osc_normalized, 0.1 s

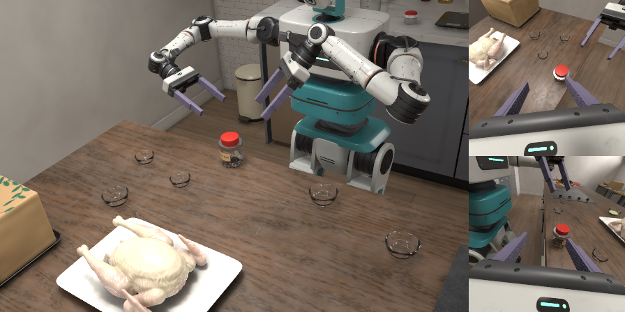R 377 -266 150, -1 91 -41, 100 0 -1, 102. L 413 -12 224, 49 -46 -74, -68 -73 0, 96. Base. Camera 1397 788 892, -61 -58 -55, -64 76 -10

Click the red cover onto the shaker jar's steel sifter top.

done
